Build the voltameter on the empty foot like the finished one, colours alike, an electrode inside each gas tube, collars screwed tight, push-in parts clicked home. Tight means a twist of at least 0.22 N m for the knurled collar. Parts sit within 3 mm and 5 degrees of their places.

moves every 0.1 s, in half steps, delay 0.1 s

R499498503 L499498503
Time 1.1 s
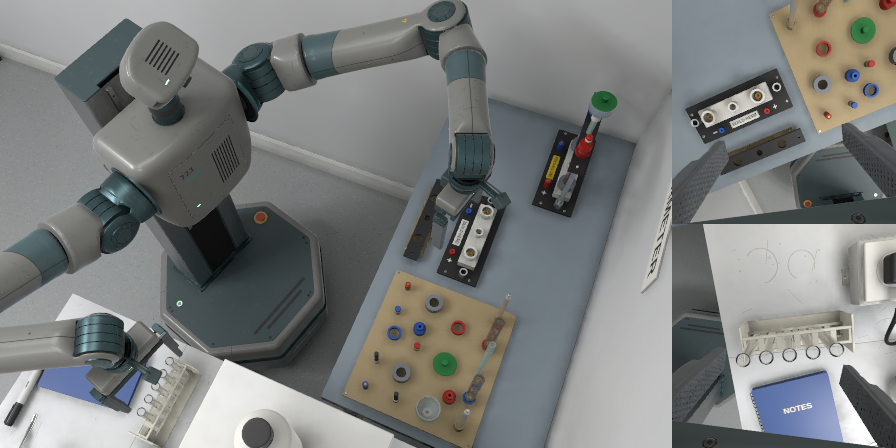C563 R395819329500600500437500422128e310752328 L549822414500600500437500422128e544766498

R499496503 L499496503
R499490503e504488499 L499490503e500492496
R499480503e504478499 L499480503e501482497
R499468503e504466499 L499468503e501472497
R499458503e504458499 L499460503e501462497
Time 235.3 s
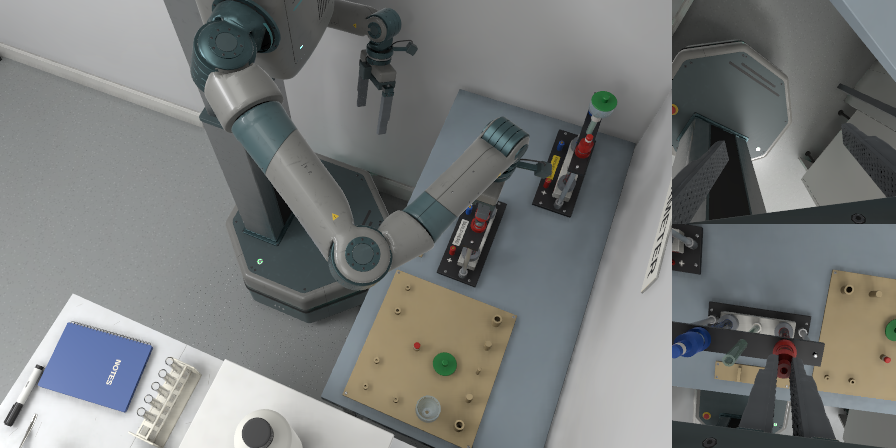C563 R564822420500600499460499409014e498760367 L504872518487592463538471412128e442822589

R494522499
R496520501
R497518502
R497514502
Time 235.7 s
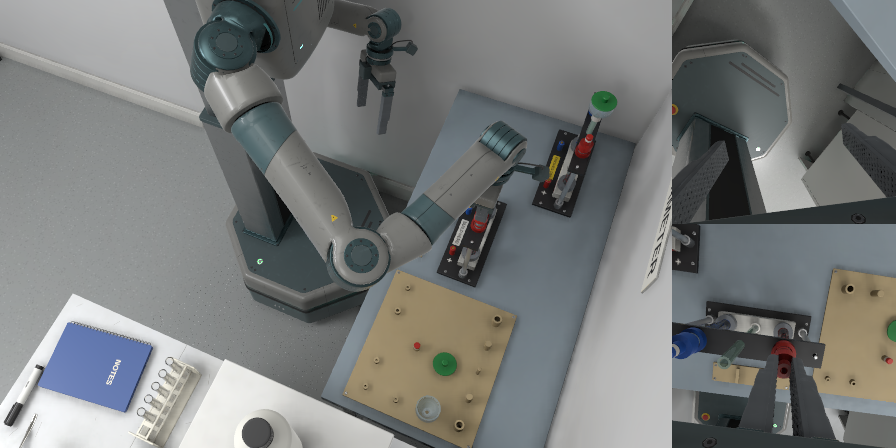C563 R563825419500600499460499409014e497761367 L504872518487592463538471412128e442822589

R498508501
hold
hold
R498514501
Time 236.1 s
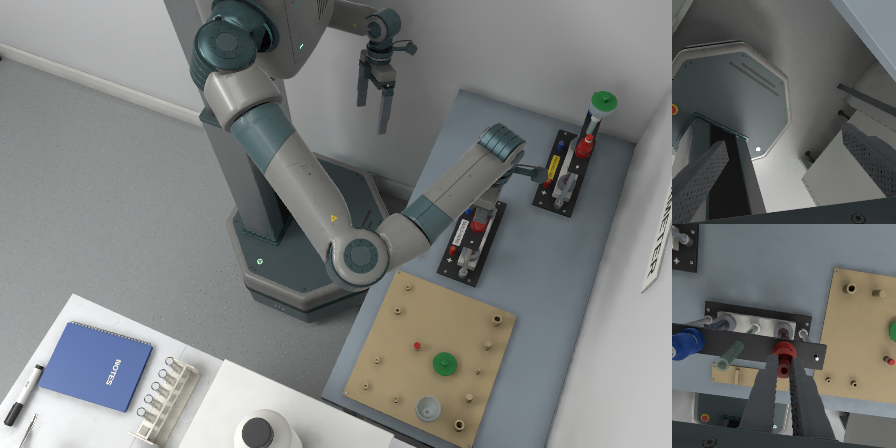C563 R563827419501600499460500408014e497762367 L504872518487592463538471412128e442822589

R498524501
R498534501
R498536501
R498538501
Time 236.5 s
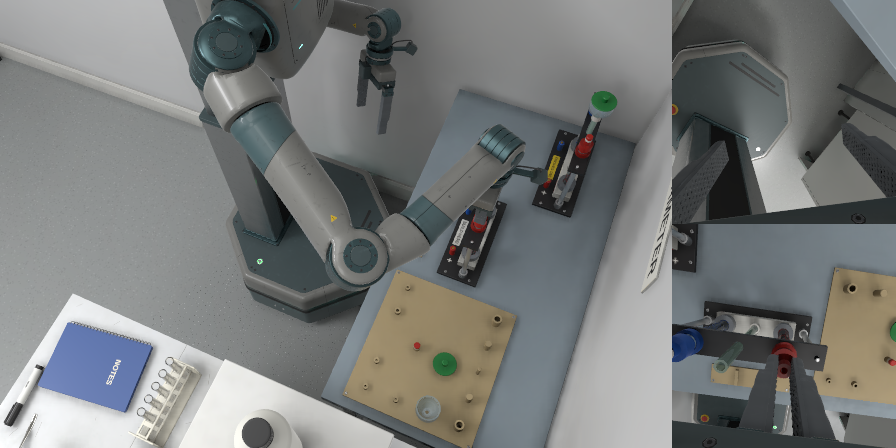C563 R563828419501600499460499409014e497763368 L504872518487592463538471412128e442822589

R497532500
R496518501e496502498
R497510500
R497500500
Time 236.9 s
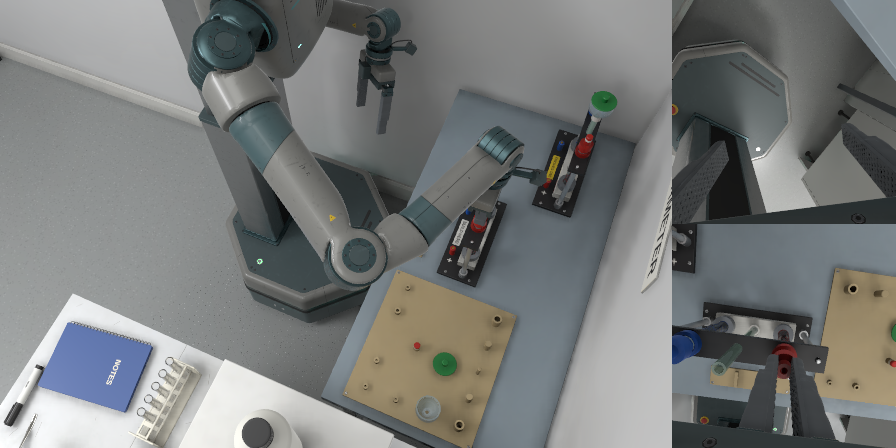C563 R564829419501600499459500409014e497764368 L503872518487592463538470412128e442822589

R496494501
R497492502
hold
hold
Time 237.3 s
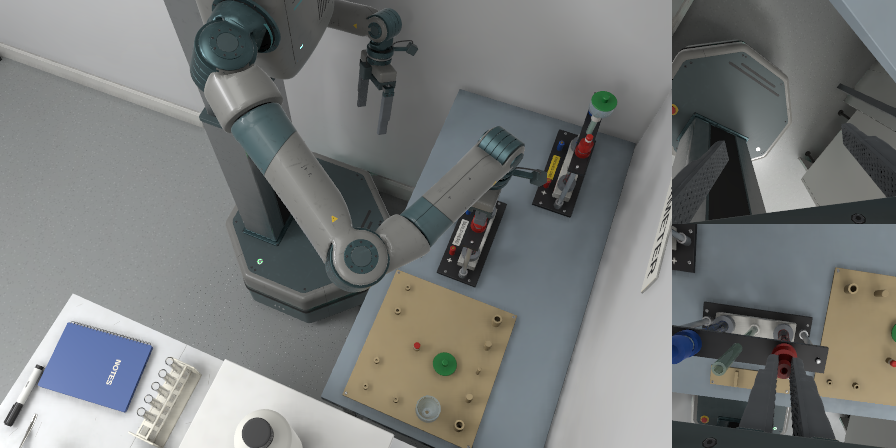C563 R564829419501600499460500409014e497763367 L504872518487592463538471412128e442822589

R498492501500500500513
hold
hold
R498498501
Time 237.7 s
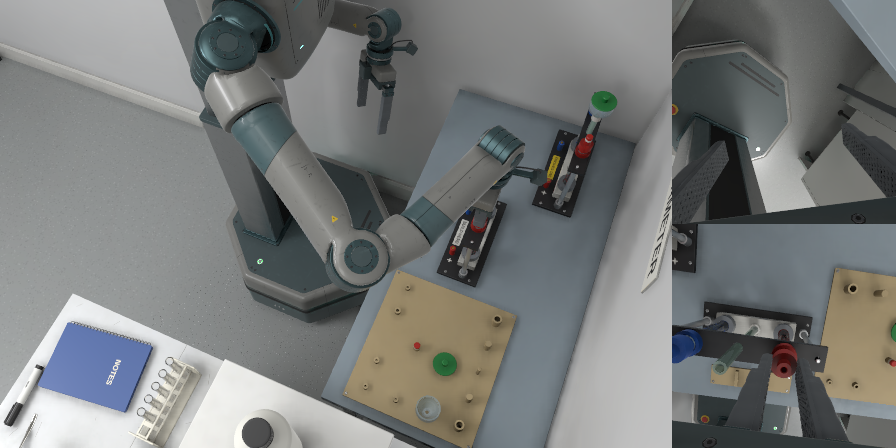C563 R563828419501600499460500409027e497762367 L504872518487592463538471412128e442822589

R498496501
R498484501
R497470500
R492456493
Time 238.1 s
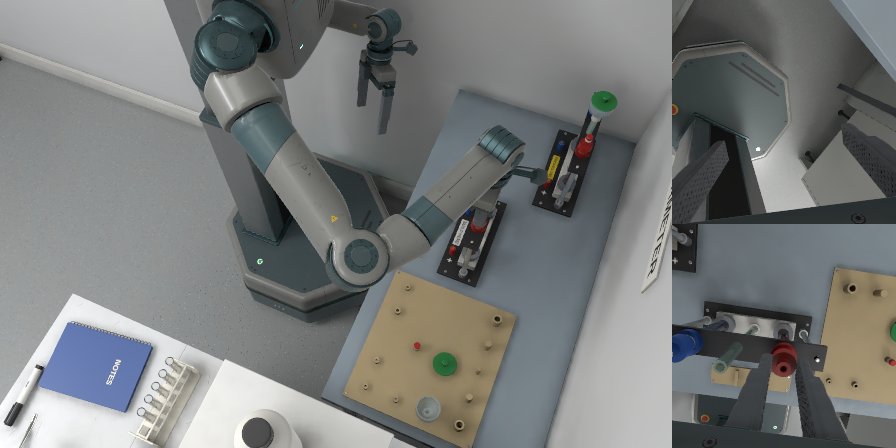C563 R563827419500600499460500409027e497762367 L504872518487592463538471412128e442822589

R485452484
R472468461
R460492438500500500508
R448520416
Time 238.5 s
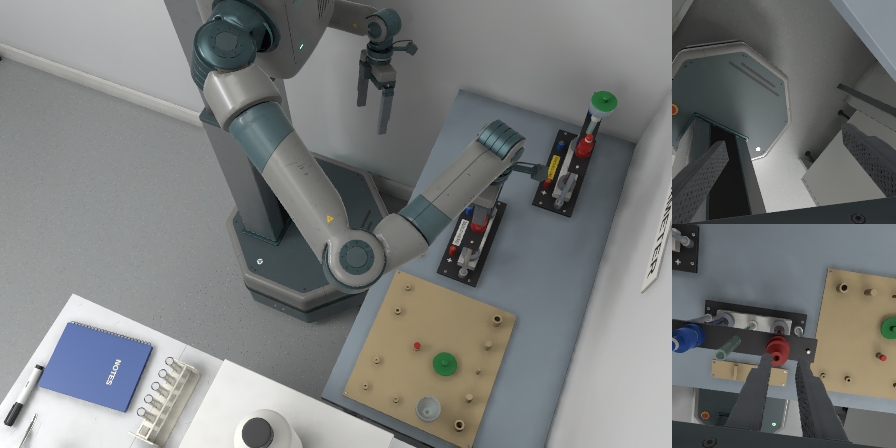C563 R562821416501600499460500409027e495759364 L504872518487592463538471412128e442822589

R442542408
R440558405
R441566409e412508464
R445572411
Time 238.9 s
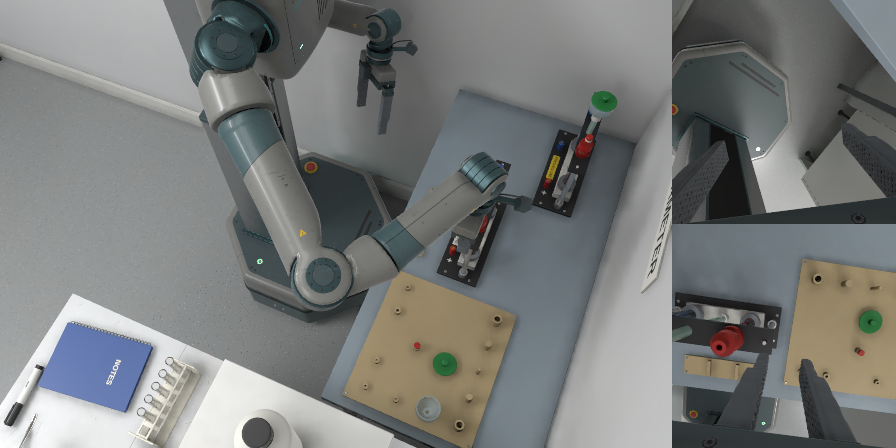C563 R552826401501600500459500409035e480759357 L504872518487592463538471412128e442822589

R447576414500500500500
R447580417
R448584419
R449586420
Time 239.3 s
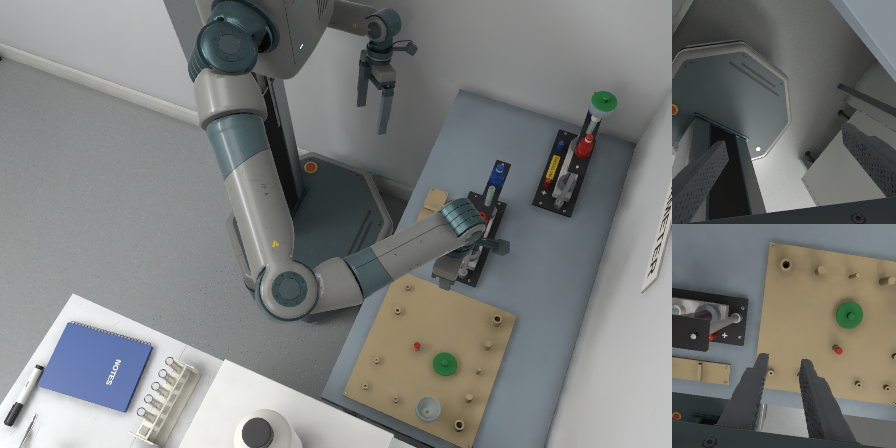C563 R543840386500600500460500409035e466761352 L504872518487592463538471412128e442822589

R452590424
R455594428
R457596434
R463600442e478524504
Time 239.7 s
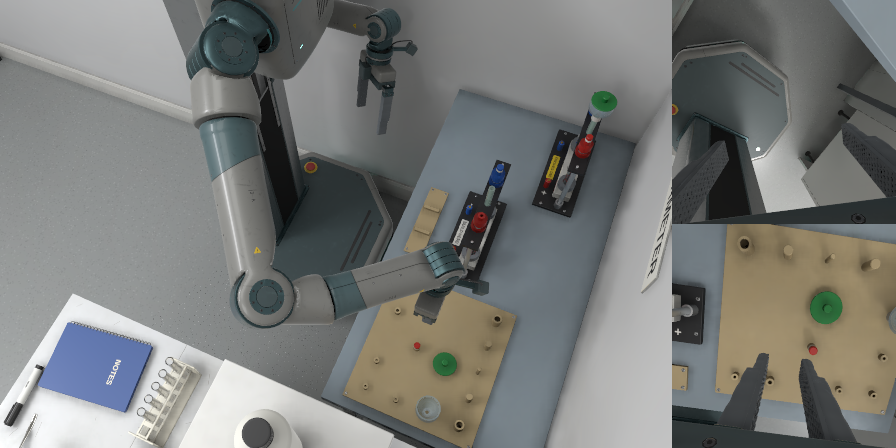C563 R535855372500600500460500409035e456765351 L504872518487592463538471412128e442822589

R469598453
R480582470
R489560486
R495532496
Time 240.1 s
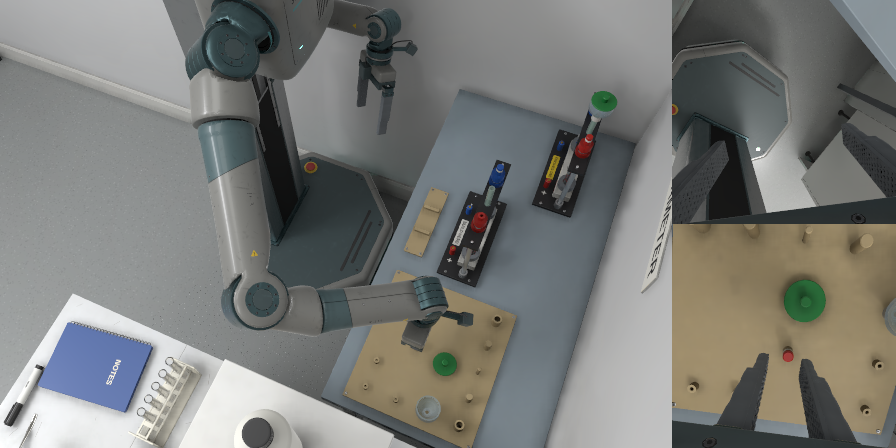C563 R529872364500600500459500409035e452769352 L504872518487592463538471412128e442822589

hold
R500502503500500500500
R500498503
hold
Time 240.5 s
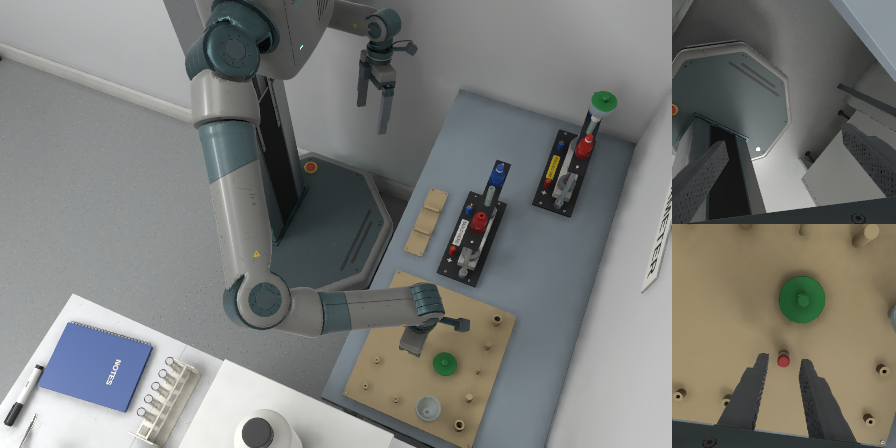C563 R528877363500600500460500409035e453771353 L504872518487592463538471412128e442822589

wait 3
R500496503
hold
hold
R500510503
R500524503
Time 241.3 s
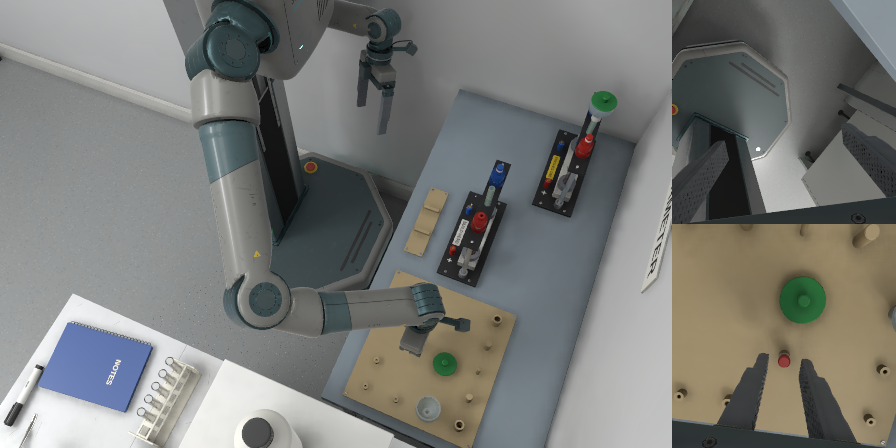C563 R529877363500600500460500409035e453771353 L504872518487592463538471412128e442822589

R500532503
R500532503
R500522503
hold
